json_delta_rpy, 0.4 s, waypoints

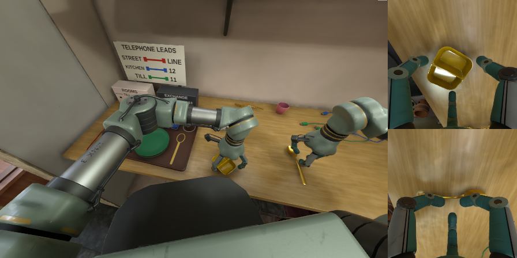R 293 -488 851, 0 0 -100, 71 -70 0, 32, tips 0 -24 133, 21 12 133, -21 12 133. L 336 -185 829, 0 0 -100, 100 -4 0, 103, tips 0 60 147, 52 -30 147, -52 -30 147. Base. Head -9 49. Camera 102 -16 1327, 65 -10 -75, -15 -99 0

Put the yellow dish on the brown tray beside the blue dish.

{"right": {"position": {"x": 0.1, "y": 0.0, "z": -0.1}, "thumb": {"thumb_x": 0.0, "thumb_y": -0.2, "thumb_z": 0.1}, "index": {"index_x": 0.2, "index_y": 0.2, "index_z": 0.1}, "middle": {"middle_x": -0.2, "middle_y": 0.2, "middle_z": 0.1}}, "left": {"position": {"x": -0.2, "y": -0.7, "z": -2.6}, "grip": 0.61, "thumb": {"thumb_x": 0.0, "thumb_y": -12.0, "thumb_z": 0.0}, "index": {"index_x": -10.0, "index_y": 6.0, "index_z": 0.0}, "middle": {"middle_x": 10.0, "middle_y": 6.0, "middle_z": 0.0}}, "head": {"pan": -0.1, "tilt": 0.0}}
